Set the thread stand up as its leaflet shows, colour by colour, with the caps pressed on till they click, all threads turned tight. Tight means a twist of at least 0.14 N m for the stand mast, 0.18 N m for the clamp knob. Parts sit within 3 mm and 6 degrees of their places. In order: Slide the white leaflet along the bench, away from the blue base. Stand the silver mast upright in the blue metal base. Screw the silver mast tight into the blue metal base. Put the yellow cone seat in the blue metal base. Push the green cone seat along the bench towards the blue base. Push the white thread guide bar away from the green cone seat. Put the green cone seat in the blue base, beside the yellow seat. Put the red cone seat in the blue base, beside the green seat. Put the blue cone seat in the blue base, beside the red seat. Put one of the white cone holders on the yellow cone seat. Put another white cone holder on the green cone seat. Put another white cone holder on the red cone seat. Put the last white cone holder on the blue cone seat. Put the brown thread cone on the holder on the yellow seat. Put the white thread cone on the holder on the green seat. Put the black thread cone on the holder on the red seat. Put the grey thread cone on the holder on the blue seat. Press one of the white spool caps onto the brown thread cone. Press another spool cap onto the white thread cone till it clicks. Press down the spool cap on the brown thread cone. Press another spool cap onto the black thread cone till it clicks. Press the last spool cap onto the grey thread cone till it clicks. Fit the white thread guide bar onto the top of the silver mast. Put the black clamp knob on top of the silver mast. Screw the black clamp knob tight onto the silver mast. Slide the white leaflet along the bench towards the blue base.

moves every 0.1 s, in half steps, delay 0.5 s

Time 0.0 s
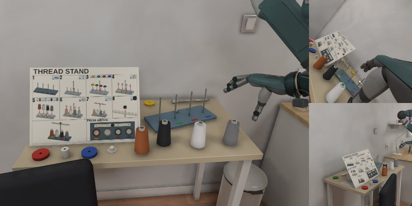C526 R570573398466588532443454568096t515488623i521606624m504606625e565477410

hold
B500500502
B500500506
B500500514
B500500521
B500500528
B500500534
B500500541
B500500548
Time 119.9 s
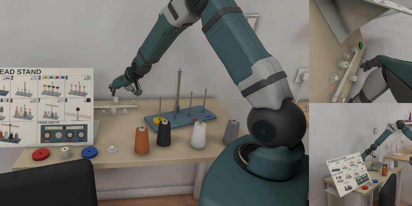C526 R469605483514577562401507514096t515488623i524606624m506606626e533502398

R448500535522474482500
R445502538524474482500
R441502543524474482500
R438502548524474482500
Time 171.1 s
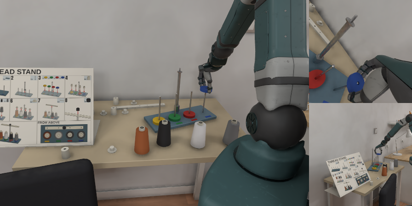C526 R565598485513599504480498598051t515513624i524578625m506579625e570487390

R505530497504538528500
R505532497505536526500
R505536497505532524500
R502546499506522516500
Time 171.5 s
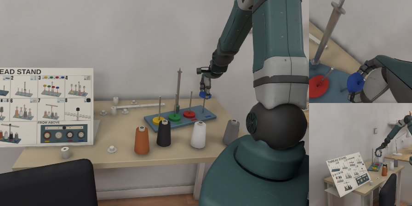C526 R565605485495600501505499600051t515513624i524578625m506579625e571489395

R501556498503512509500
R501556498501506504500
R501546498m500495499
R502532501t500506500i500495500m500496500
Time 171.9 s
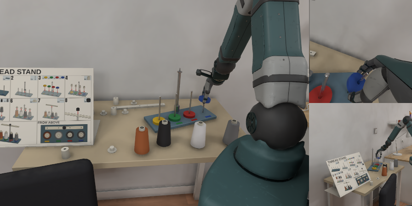C526 R565610485477597508531500595050t515513624i524578625m506579625e572491399

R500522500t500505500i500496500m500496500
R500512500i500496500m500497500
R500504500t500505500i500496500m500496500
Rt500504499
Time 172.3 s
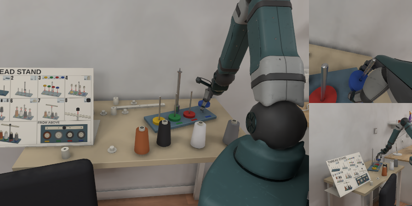C526 R565621485471595512539501592041t516519624i523575625m506576625e572497406

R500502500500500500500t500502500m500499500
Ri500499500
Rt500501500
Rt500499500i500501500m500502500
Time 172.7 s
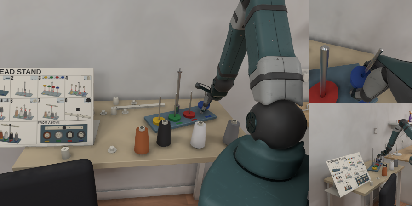C526 R566625485472595512539500592033t516523624i523570625m506572625e572499408

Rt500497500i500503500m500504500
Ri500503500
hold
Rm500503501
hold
